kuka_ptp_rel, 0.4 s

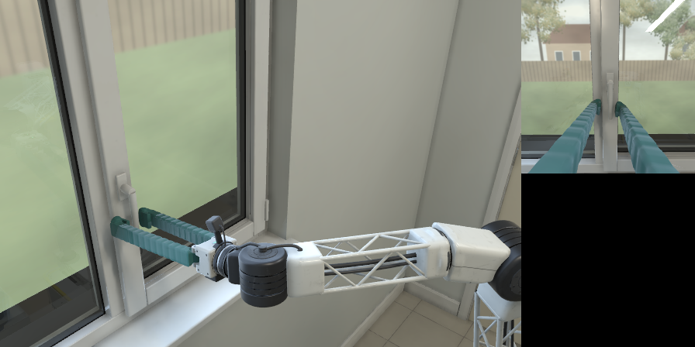R joints -52 7 84 -78 52 91, 866 512 1388, 99 0 -17, -2 -99 -12, 47. Torso joints 105. Camera 21 1042 2035, 57 -67 -47, -76 -65 1

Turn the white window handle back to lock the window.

PTP_REL {A1 -4.66, A2 -3.36, A3 2.75, A4 -0.02, A5 4.68, A6 0.52}
GRIP(69.5)
